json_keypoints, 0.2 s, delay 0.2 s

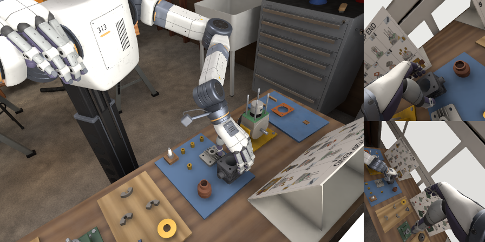R 292 -345 495, 0 0 -100, 100 0 0, 96, tips 15 -12 123, 21 106 124, 4 106 125, -13 107 122, -28 104 102. L 554 -122 77, 2 0 -100, -88 48 -2, 76, tips 15 -1 125, 21 -92 125, 4 -92 125, -12 -93 122, -28 -94 107. Base. Camera 659 -577 668, -37 65 -67, 91 41 -10
{"right": {"points": [292.2, -344.6, 614.6, 234.4, -344.6, 494.5, 350.4, -344.7, 494.7], "thumb": [15.0, -12.0, 123.1], "index": [21.1, 105.6, 124.2], "middle": [4.0, 106.3, 125.3], "ring": [-12.5, 106.7, 121.6], "little": [-28.1, 104.4, 102.2]}, "left": {"points": [551.7, -121.8, 196.5, 511.3, -99.4, 75.8, 595.7, -145.1, 77.3], "thumb": [14.7, -1.3, 124.5], "index": [20.7, -92.4, 125.4], "middle": [3.9, -92.1, 125.1], "ring": [-12.3, -93.2, 121.9], "little": [-27.8, -93.9, 107.5]}, "base": [0.0, 0.0, 0.000]}

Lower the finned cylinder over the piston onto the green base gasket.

{"right": {"points": [292.1, -344.3, 614.5, 234.3, -344.3, 494.4, 350.3, -344.4, 494.6]}, "left": {"points": [550.9, -122.0, 191.7, 510.3, -99.7, 70.9, 595.1, -145.6, 72.5], "thumb": [14.5, -0.9, 124.3], "index": [20.7, -92.7, 125.4], "middle": [3.9, -91.8, 125.1], "ring": [-12.3, -93.0, 121.9], "little": [-27.8, -93.9, 107.6]}}
